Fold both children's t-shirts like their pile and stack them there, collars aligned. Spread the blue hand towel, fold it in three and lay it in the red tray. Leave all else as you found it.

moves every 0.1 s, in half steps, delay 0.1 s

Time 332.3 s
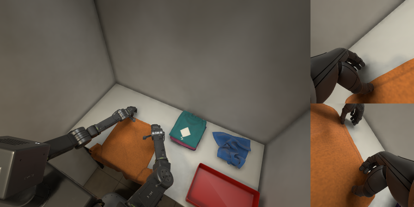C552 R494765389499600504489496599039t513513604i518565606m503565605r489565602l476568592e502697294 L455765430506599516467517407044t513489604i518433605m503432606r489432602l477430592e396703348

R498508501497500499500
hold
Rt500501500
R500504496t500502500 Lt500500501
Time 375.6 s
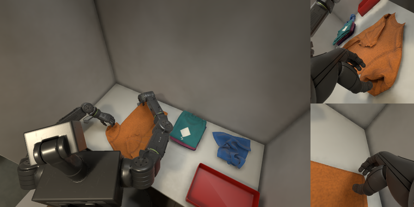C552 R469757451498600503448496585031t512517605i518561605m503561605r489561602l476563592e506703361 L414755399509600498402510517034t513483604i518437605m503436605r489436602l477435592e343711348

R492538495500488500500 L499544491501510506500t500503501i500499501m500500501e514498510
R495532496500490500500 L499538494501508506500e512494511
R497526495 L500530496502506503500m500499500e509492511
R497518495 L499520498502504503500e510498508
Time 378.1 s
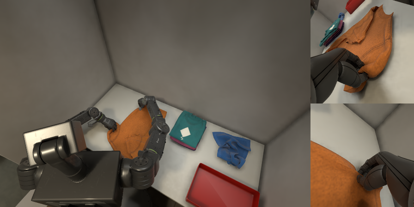C552 R469767449498600502440497580000t514538601i517549604m503550604r489547602l477549592e503706360 L417767397504600499404504526001t514463601i518449604m503450604r489451602l477450592e348712349

R505502492t501511495i499489496m501495498
Rt500510496m501495499r500498500l500498500 Lt501488495i500511496r500501500
Rt500509496i499490497m500496499 Lm500504499r500501500l500501500
Rt500510496
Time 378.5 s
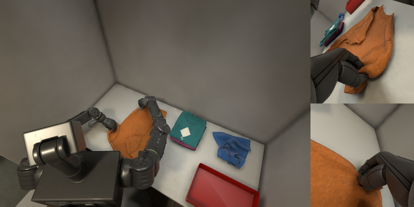C552 R469767448498600502440497580000t514538601i517549605m503548604r489545602l477547592e504707359 L418766396504600499404504526001t514464601i517449605m503451604r489453602l477451592e348712349

Rt501512495i500489496m500496498 Li499512496r500501500l500501500
R504502495i500488495m501495498r500499500l500499500 L502502499t501487494r500501500l500501500
Rt501513494 Lm501504498
R501502494 Li500512496r500501500l500501500
hold
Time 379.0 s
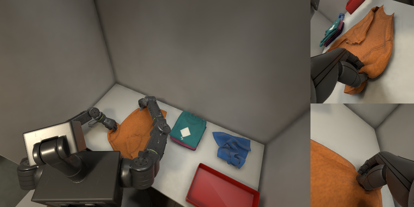C552 R470767448498600502440497580000t515538602i518549605m504548605r489543602l477545592e504707359 L418766396504600499404504526001t514464601i517450605m503451604r489455602l477453592e348712349

hold
Lt501486494
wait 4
Lm500505498
hold
hold
Li500513495r500501500
hold
hold
Ll500501500
hold
hold
R501500497 L501496497
R502496496 L501490497
R501490494500500500500 L504480495499500498500
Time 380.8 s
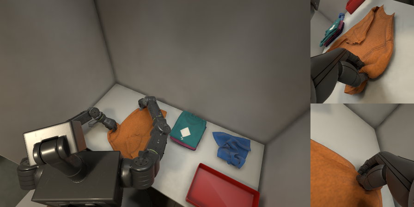C552 R470767448498600502440497580000t515538602i518549605m504548605r489543602l477545592e504707359 L418766396504600499403504526000t515464602i519450605m503452604r489456602l476454592e348712349

R503484493 L507470493
R505480492503500501500 L511464488
R506476494 L515460486501500497500
R505476492 L523456481500500496500
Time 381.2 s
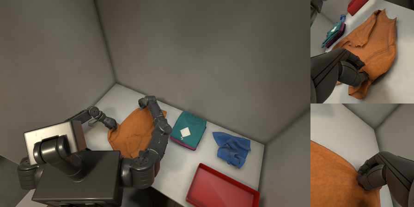C552 R470765447498600502440497580000t515538602i518549605m504547604r489543602l477545592e507706359 L419762395504600499404505526000t515463602i519450605m503452604r489456602l476454592e347711350

R507474493500498500500 L532452475
R508474490 L540450470498500497500
R510472489500496500500 L548450468500500496500
R511476488500496500500 L553456464
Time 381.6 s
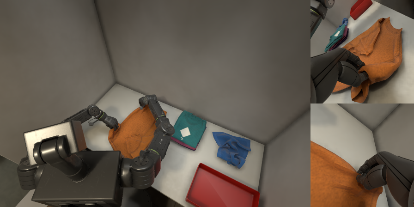C552 R471761447498600503439497580000t515538602i518549605m504547604r489543602l477545592e510706358 L424755392506600498404506526000t515463602i519450605m503452604r489456602l476454592e346710350

R513480487500496500500r500499500l500499500 L556464461500500496500
R513486487500496500500 L556478461
R516492488500496500500t500513494 L554490462
R518496487500494500500 L554502462498500501500e528504511
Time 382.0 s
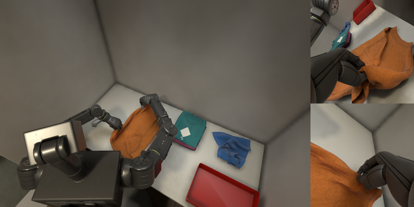C552 R473757445498600503438497578000t515538602i518549605m504546604r489543602l476544592e514705357 L434748386508600498404508526000t515463602i519450605m503452604r489456602l476454592e349710352

R521498485500494500500 L554508462499498503500
R523500483500494500500m500496498 L550512464
R520500483i499487495 L547516466501498502500
R518504484498496501500 L542524469501498502500
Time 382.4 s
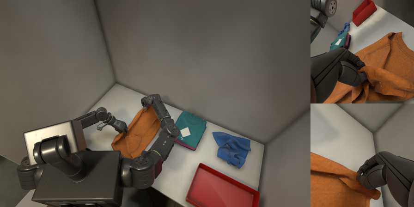C552 R477757443498600503435496576000t515538602i518549605m504546604r489542602l477544592e517705355 L443749380507600498403507525000t515463602i519450605m503452604r489456602l476454592e353711353

R517510485500496500500 L540532473501498502500
R515518486500496500500 L535540476501498502500
R516522488500496500500 L531544478
R514522489 L524540482501498502500
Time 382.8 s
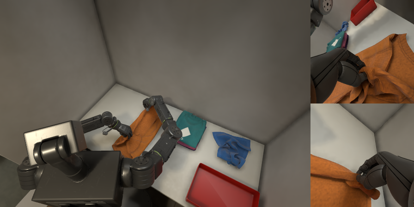C552 R480759441498600503433496574000t515538602i519549605m504546604r489542602l477544592e519706353 L450754375506600498403506524000t515463602i519450605m503452604r489456602l476454592e359714353

R508518490500498500500 L518534487
R505510492500498500500 L507520493
L501510494
hold
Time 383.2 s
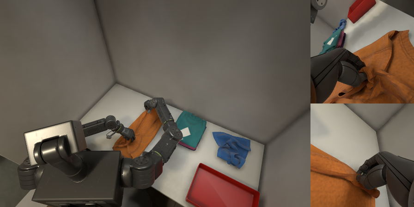C552 R482762439498600503432496573000t515538602i519549605m504546604r489542602l477544592e520708352 L454761373505600499403505523000t515463602i519450605m503452604r489456602l476454592e362717352

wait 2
L499498498
hold
R496498498
Re499494506 L497498499
R495498496
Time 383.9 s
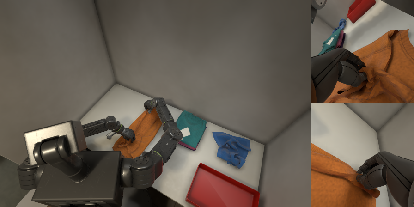C552 R482763439498600502432497573000t515538602i519549605m504546604r489542602l477544592e520708352 L454761373505600499403505523000t515463602i519450605m503452604r489456602l476454592e362717352

hold
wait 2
R499498498 L501500497
Rt499508497i498491497m500498500r500502500l500502500 L501502497
R499500498t498497501i499498499m500502501r500506500l499506500 L504504495
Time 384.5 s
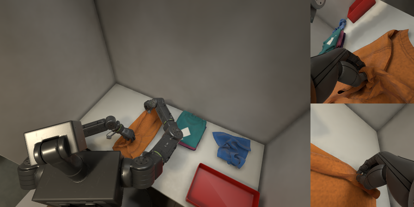C552 R482763439498600502432497573000t515538602i519549605m504546604r489542602l477544592e520707352 L453761373505600499403505523000t515463602i519450605m503452604r489456602l476454592e362717352

Rt498490503i499502500m500505501r500507500l500507500 L506506494t500488495i498511496m500503499
R499502498t498485503i500506500m500509501r500510500l500508500 L507506493t500491497i498510497m500502499
R501502497t499490502i500503501m500504501r500504500l501504500 L509506492t500493497i499509497
R503502493t500492500i500506500m500506500r500507500l500507500 L511504491t500497499i500507498m500501500r500498500l500498500
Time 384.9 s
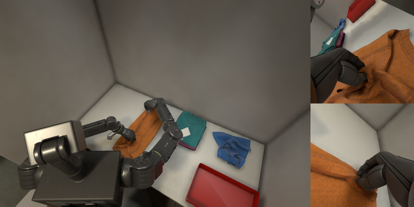C552 R482763439498600502432497573008t513530604i518551605m504551605r489550602l476551592e520707352 L455762372505600499403505523000t514463602i517449606m503452604r489456602l476454592e362718351

R506500491t500499500i500501500m500501500r500502500l500503500 L513504490500502500500t499504501i500502499m500498501r500495500l500495500
R511498488t500496500i500505500m500505500r500506500l500506500 L515502490501506502500t498512502i500496500m500493501r500493499l500492500
R518498487t500499500i500502500m500501500r500502500l500502500 L519502488501508502500t499509502i500498500m500496501r500494500l501495500
R521500485t500497500i500504500m500503500r500503500l500504500 L521500489501510502500t499510501i500494500m500494500r500492500l500492500
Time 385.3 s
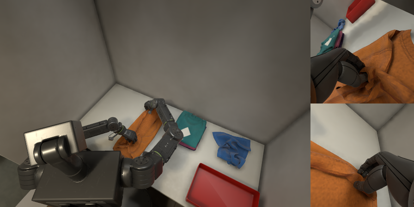C552 R483763438498600502432496573019t513523605i518555606m504555605r489556602l476557592e521707351 L457763371505600499403505524006t513468603i518450605m503450605r489452602l476450592e365718351

R524500482r500502500 L525500487501510502500
R528498480t500498500 L531500485501510502500t500503500
R531498478 L539500483500510500500
R532498475 L544500480500510500500
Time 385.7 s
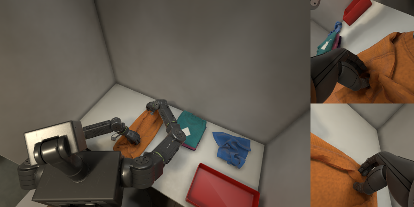C552 R486764436498600502432497573025t513521605i518559606m504558605r489559602l476561592e525708349 L460763370504600499404504529020t512477604i518445605m503445605r489444602l476443592e369718353

R533498474 L544500480500510500500
R533496477 L540498482
R528492478t500499500m500501500r500501500 L533492484t500501500i500499500m500498500r500498500l501498500
R523478481500502500500 L524474485501498497500
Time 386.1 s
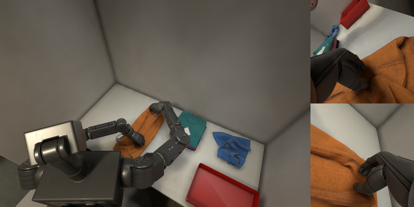C552 R493763432497600503432496573026t512520605i518559606m504558605r489559602l476561592e530708344 L469764366503600498406503535021t512478604i518444605m503444605r489444602l476442592e377718353

R518462484500504500500t500498500i500501500m500501500l500501500 L515458486501492497500t500502500i500498500m500498500r500498500l500498500
R513454487500506500500t500499500 L509448487500490496500t500502500
R510456489 L505452492500490496500r500499500
R505470492500504500500 L501468494499494498500
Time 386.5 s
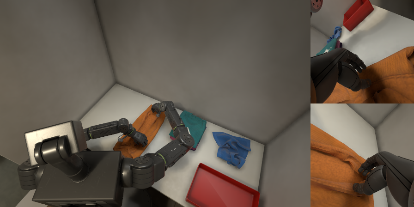C552 R497759430498600503433496575028t512519605i518560606m504559606r489560602l476562592e534706341 L473758364504600499405504532025t512479604i518442605m503442605r489441602l477440592e378717354

hold
hold
hold
R506494494500506500500t500499500m500501500r500501500 L487492513501492497500t500501500i500499500m500499500r500499500l500499500
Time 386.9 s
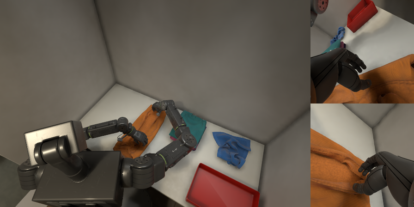C552 R498755429497600503435496576028t512519605i518560606m504560606r489560602l476562592e536704340 L473754364505600498405505530025t512480604i518442605m503442605r489441602l477440592e378716355

R514488489502514499500i500501500m500502500l500502500 L475484532501484497500t500502500i500498500m500498500r500498500l500498500
R524480482503526501500r500501500 L459474559501472497500e459486507
R531474478504534502500t500498500i500502500r500502500 L451468576500464496500t500503500i500497500m500497500r500498500l500497500e453480508
R533474474504536502500m500501500 L448468587500458496500i500498500
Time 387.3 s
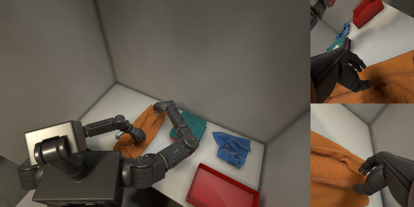C552 R500754428498600504440496580030t512518605i518561606m504561606r489561602l476563592e539703338 L470752369506600499403506522028t512481604i518440605m503440605r489439602l477438592e374716355

R533474474504536502500t500498500i500502500m500501500l501501500 L452472589500456496500t500503500i500498500m500498500r500498500l500497500
R530478476503536501500m500501500r500501500 L461480585501456497500
R528482480503536501500t500498500i500502500m500502500r500502500l500502500 L470484585501456497500t501502500i500498500m500498500r500498500
R523486481503534501500 L478488582501456497500
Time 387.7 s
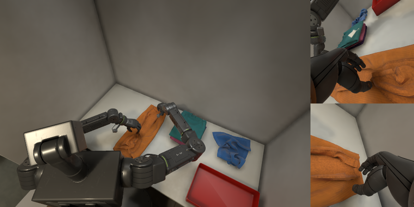C552 R507749423498600506462493592034t512516605i518563606m504562606r489563602l477564592e545701331 L461747386509600500401509494034t512484604i518438605m503437605r489437602l476435592e367713356

R522488482503532501500t501498500m500502500l500502500 L483492582501456497500t500502500i500498500m500498500r500498500l500498500
R520488483503530501500i500501500r500501500 L490492582502456499500
R517488485501530502500t500498500i500502500m500502500r500502500l500502500 L494494581502456499500t500502500i500498500m500498500r500498500l500498500
R514492484500530500500t500498500 L500496580502456499500
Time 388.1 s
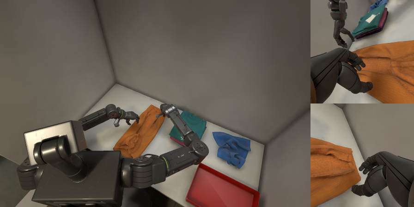C552 R511747421498600508480491598037t513514605i518564606m504565606r489565602l477566592e548699327 L459746401509600503406510468038t513486604i518435605m503435605r489435602l476433592e367712357

R512492485500528500500t500498500l500502500e506496494 L506496577502456499500r500498500
R509494487502522499500 L508496566502462499500t500501500i500499500
R505496490502516499500 L510498550503470501500
L508498528
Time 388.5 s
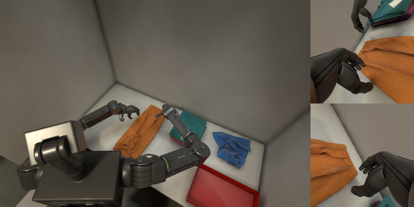C552 R513747419500600509495491599041t513513605i518566606m503566606r489566602l477569592e549699325 L460745414509600505416510446041t513487604i518434605m503434605r489433602l476432592e373710359

R500498496500504500500
L501498502502498499500
hold
hold
hold
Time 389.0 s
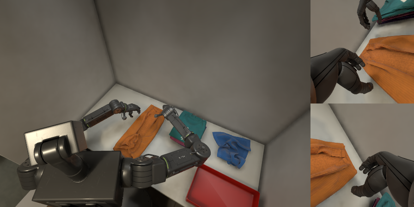C552 R513747418500600509498491600041t513512605i518566606m503566606r489566602l477569592e550699324 L461745417509599506419510442041t513487604i518434605m503434605r489433602l476432592e376710359

R497498499 L498498497
R494498499 L495498496 B500500499
R491498501 L492498498500498500500 B500501497
R489498502500498500500 L488498500 B501501495
R486498504500496500500 L486498500500496500500 B501501493
R483498506 L483500499500496500500 B501501492
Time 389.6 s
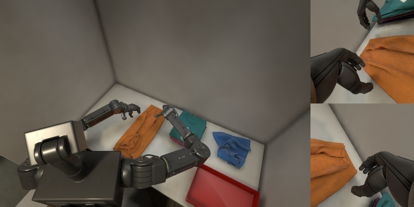C552 R513747418500600509499491600041t513512605i518566606m503566606r489566602l477569592e549699324 L461745416508599506419510442041t513488604i518434605m503434605r489433602l476432592e376710360

R479498508500496500500 L480500498500496500500 B501502490
R476498510500494500500 L476498499500494500500 B502502489
R472498513500494500500 L472498501500494500500 B502502487
R469498515500492500500 L471498502500494500500 B502502486
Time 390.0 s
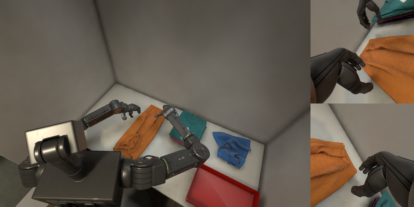C552 R514746418500600509499491600041t513512605i518566606m503566606r489566602l477569592e548700323 L461745416508599506419510442041t513488604i518434605m503434605r489433602l476432592e375711361

R468498513500492500500 L468498501500492500500 B501502484
R465498515502492499500 L465498501500492500500 B502503483
R463498516502492499500 L464498499500490500500 B502503482
R458498519500490500500 L461500501500490500500 B502503481
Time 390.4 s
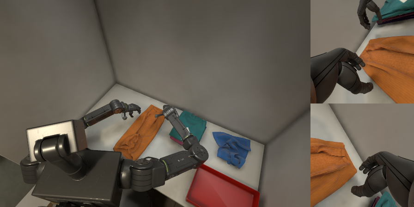C552 R514747418500600509499491600041t513512605i518566606m503566606r489566602l477569592e547702322 L462745416508599506419510442041t513488604i518434605m503434605r489433602l476432592e374711364

R456498520500490500500 L459500502500490500500 B502503480
R456498520500490500500 L456498501500490500500e465498496 B503504479
R454498521500490500500 L453498501500490500500 B503504478
R450498522500488500500 L452498502500490500500 B503503477
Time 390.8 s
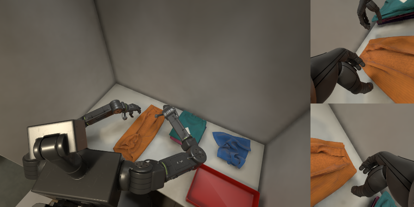C552 R514747418500600509499491600041t513512605i518566606m503566606r489566602l477569592e545704321 L462745416508599506419510442041t513488604i518434605m503434605r489433602l476432592e372712367

R448496523502488499500 L452498502500488500500 B503503476
R451498524502488499500 L452498502500488500500 B503504476
R449498525500488500500 L451500500500488500500 B503504476
R447498524500488500500 L447500502500488500500 B503504475
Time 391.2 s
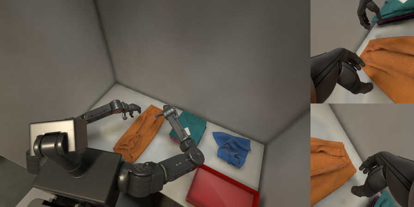C552 R515747418500600509499491600041t513512605i518566606m503566606r489566602l477569592e542706320 L462745416508599506419510442041t513488604i518434605m503434605r489433602l476432592e370713371

R447498524500488500500 L447500502500488500500 B503504475
R447498524500488500500 L450498503500488500500 B503504475
R448498526500488500500 L449498501500488500500 B503504475
R448498526500488500500 L449500501500488500500 B503504475
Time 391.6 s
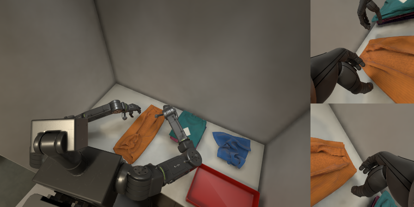C552 R514747418500600508499492600041t513512605i518566606m503566606r489566602l477569592e539707319 L462745416509599506419511442041t513488604i518434605m503434605r489433602l476432592e368713376

R449500525502488499500 L449500501500488500500 B503504475
R448498523502488499500e479498534 L450498503500488500500 B503504476
R450498522500488500500 L452498502500488500500 B503504476
R451498524500488500500 L452498502500488500500 B503504477
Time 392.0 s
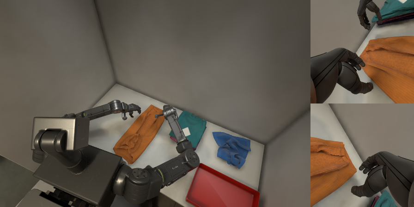C552 R514747418500600509499491600041t513512605i518566606m503566606r489566602l477569592e537708319 L462745416509599506419511442041t513488604i518434605m503434605r489433602l476432592e367714380

R453498522501488502500 L454498503500488500500 B503504478
R454498521501488502500 L456500501500490500500 B503503478
R456498520500490500500 L456500501500490500500 B503503479
R458498519500490500500 L461498501500490500500 B502503480
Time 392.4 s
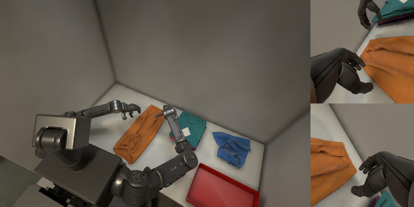C552 R514747418500600508499492600041t513512605i518566606m503566606r489566602l477569592e535708318 L461745416509599506419511442041t513488604i518434605m503434605r489433602l476432592e366714384

R462498519502492499500 L461498501499490503500 B502503482
R461496517502492499500 L463498502500492500500 B502503482
R465498515500492500500 L467500500500492500500 B502503484
R469500515500492500500 L469500500500492500500e475490497 B502503485
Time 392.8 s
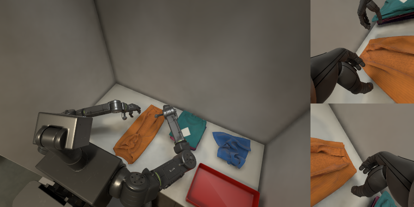C552 R514746418500600509499491600041t513512605i518566606m503566606r489566602l477569592e532708318 L461745416509599506419511442041t513488604i518434605m503434605r489433602l476432592e365713387

R471500514500492500500 L472498501500492500500 B502502487
R474498511 L475498501500494500500 B502502488
R478498509500494500500 L478500499 B501501489
R481498507 L481498500500496500500 B501501490
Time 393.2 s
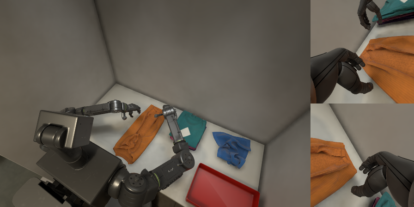C552 R514747418500600508499492600041t513512605i518566606m503566606r489566602l477569592e531708318 L461745417509599506419511442041t513488604i518434605m503434605r489433602l476432592e364712390

R484498505500496500500 L485498498500496500500 B501501493
R488498503 L487498499 B501501495
R490498504500498500500 L490500499501498502500 B500501496
R494498501
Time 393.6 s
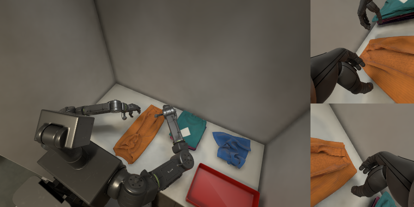C552 R514747418500600508499492600041t513512605i518566606m503566606r489566602l477569592e530708318 L461745416509599506419511442041t513488604i518434605m503434605r489433602l476432592e363711391

hold
hold
R499498498
hold
L499498498
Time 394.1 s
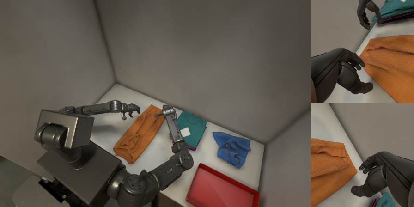C552 R513747418500600508499492600041t513512605i518566606m503566606r489566602l477569592e529708318 L461745416508599506419510442041t513488604i518434605m503434605r489433602l476432592e363711391

hold
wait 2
R501500502500502500500 L509498511500498500500
R501500506500504500500 L520500525498496501500
R502502511500508500500 L536502543498494501500
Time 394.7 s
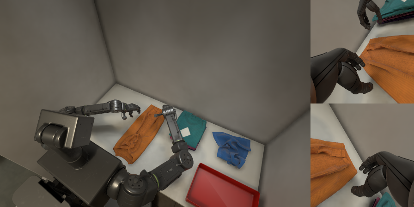C552 R513747419500600508499492600041t513512605i518566606m503566606r489566602l477569592e529708318 L461745418508599506420510442041t513488604i518434605m503434605r489433602l476432592e364711392

R502504515500512500500 L548504555498492504500
R502508518498514501500 L554506563499490503500
R502510518498516501500 L556508564499490503500
R502512518498516501500 L556512564498490501500
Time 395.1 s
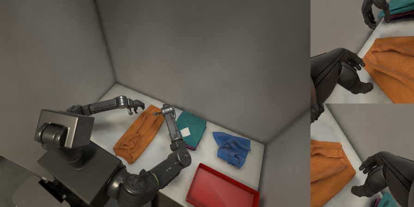C552 R514747421500600508505492600041t513512605i518566606m503566606r489566602l477569592e527708321 L468746426506600505422508438041t513488604i518434605m503434605r489433602l476432592e373712394

R498514520500518500500 L555516562498490501500
R498518520499520498500 L556522559499490503500
R497522521497520499500 L555526558499490503500
R497520518497518499500 L549526547
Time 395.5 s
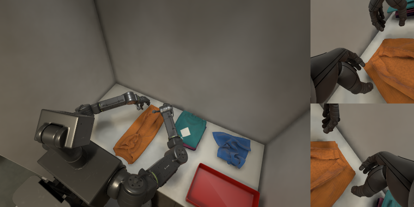C552 R514751426501600506517494598041t513512605i518566606m503566606r489566602l477569592e523708324 L479750438504600503426505433041t513488604i518434605m503434605r489433602l476432592e387712396

R499516513498514501500 L537522536500494500500
L522514520
R497502499
hold
